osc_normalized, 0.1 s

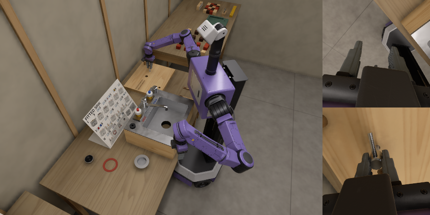R 335 -643 82, 0 0 -100, -82 57 0, 23. L 340 398 327, 0 0 -100, 0 -100 0, 51. Base. Camera 540 917 1323, -13 -64 -76, -98 20 0

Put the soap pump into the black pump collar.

[0.024, 0.071, 0.073, -0.001, -0.002, -0.043, 1.00, 0.000, 0.000, 0.000, 0.000, 0.000, 0.000, -0.08, 0.000, 0.000, 0.000]
